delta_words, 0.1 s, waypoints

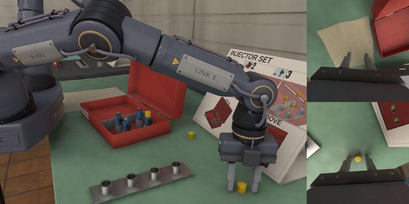R 197 366 471, 0 100 0, 99 0 -11, 42. L -243 199 1125, -1 100 0, 7 0 -100, 40. Base. Camera 382, 0 33 94, 100 1 0

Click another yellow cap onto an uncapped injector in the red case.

R up 1 tipaway 0 close 32 L up 1 away 1 tipaway 0 B500500500
